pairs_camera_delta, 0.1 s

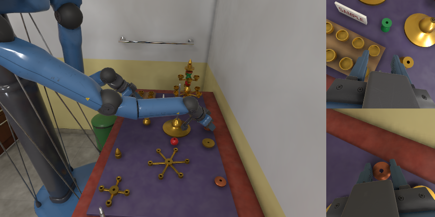R 230 84 895, 54 44 72, 55 46 -70, 41. L -119 -35 968, 63 55 55, 25 53 -81, 51. Base. Camera 596, 2 -84 -54

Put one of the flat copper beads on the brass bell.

R: position x=-7 y=-29 z=-19 rotation rx=+0.0 ry=+0.0 rz=+0.0 grip=-40 | L: position x=-1 y=+0 z=+0 | base forward=+0 left=+0 turn_left=+0.0
